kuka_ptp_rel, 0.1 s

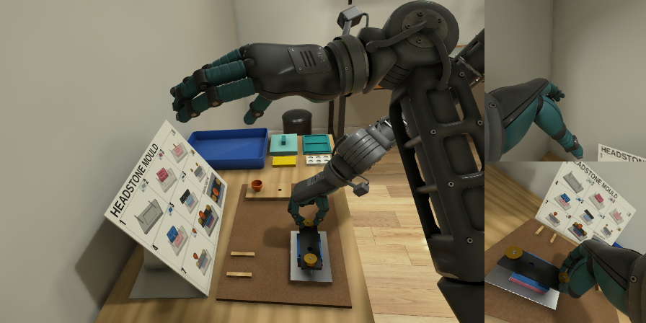R joints 8 41 -43 118 3 -72 60, 445 -181 897, 1 1 -100, 99 -10 1, 17, tips 11 30 124, 23 62 125, 5 62 125, -10 43 56. L joints 37 5 -48 121 -41 -95 81, 559 30 1296, 81 -15 -57, -52 -64 -57, 96, tips 15 12 123, 21 -106 124, 4 -106 125, -13 -107 122. Torso joints 559. Camera 465 371 1435, 18 -83 -53, -98 -14 -13

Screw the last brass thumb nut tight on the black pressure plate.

R: PTP_REL {A1 -0.10, A2 -1.19, A3 0.15, A4 -0.15, A5 -1.40, A6 -2.05, A7 1.57}
R: GRIP(2.4)
R: SET_thumb({thumb_x 1.3, thumb_y 0.6, thumb_z -0.6})
